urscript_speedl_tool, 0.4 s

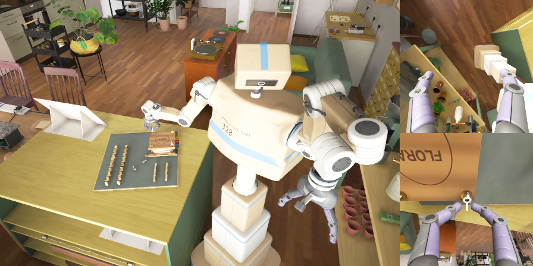R -338 1139 1460, -5 95 31, -100 -4 -3, 17, tips 0 -17 146, 0 17 147. L 268 625 412, 0 100 0, -69 0 73, 126, tips 0 75 146, 0 -74 147. Base. Camera 1241, -1 63 78, 100 1 0

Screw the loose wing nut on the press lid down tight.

speedl(in_tool([-0.001, 0.001, -0.008, 0.00, 0.03, 0.00]), a=5) # right
rq_move(218) # right
set_thumb([0.000, 0.000, 0.000]) # right
set_index([0.000, 0.000, 0.000]) # right
speedl(in_tool([0.000, 0.000, 0.000, 0.00, 0.00, 0.00]), a=5) # left
rq_move(0) # left
set_thumb([0.000, 0.000, 0.000]) # left
set_index([0.000, 0.000, 0.000]) # left
set_base([0.000, 0.000, 0.000])
